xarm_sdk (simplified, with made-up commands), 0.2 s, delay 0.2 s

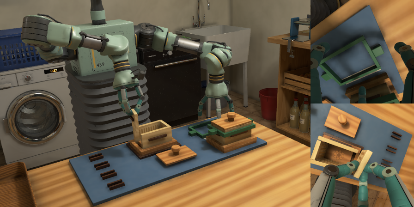R 474 -59 176, 38 -3 -93, -14 -99 -3, 6, tips 0 -15 147, 5 7 144, -7 7 144. L 473 316 62, 1 -1 -100, 0 100 -1, 140, tips 0 78 147, 67 -39 147, -68 -39 147. Base. Camera 1539 -467 622, -85 40 -35, 45 89 -8
right.set_servo_cartesian([474.1, -59.2, 175.8, -178.3, -22.3, -8.8])
right.set_gripper_position(35)
right.move_thumb(0.0, -15.2, 146.9)
right.move_index(5.2, 6.6, 144.2)
right.move_middle(-6.6, 6.6, 144.0)
left.set_servo_cartesian([472.8, 316.2, 62.1, -179.6, 0.7, 179.8])
left.set_gripper_position(836)
left.move_thumb(0.0, 77.8, 146.6)
left.move_index(67.3, -38.7, 146.5)
left.move_middle(-67.7, -39.2, 146.8)
base.move(0.0, 0.0, 0.0)

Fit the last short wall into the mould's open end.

right.set_servo_cartesian([457.1, -45.3, 170.5, -178.4, -22.2, -2.6])
right.set_gripper_position(40)
right.move_thumb(0.0, 9.3, 132.3)
right.move_index(-1.8, -13.4, 134.2)
right.move_middle(1.4, -10.4, 135.0)
left.set_servo_cartesian([471.5, 316.3, 53.4, -179.9, 0.0, 179.7])
left.move_thumb(0.0, 77.5, 146.2)
left.move_index(67.1, -38.6, 146.1)
left.move_middle(-67.1, -39.2, 146.1)
base.move(0.2, 0.0, 0.0)
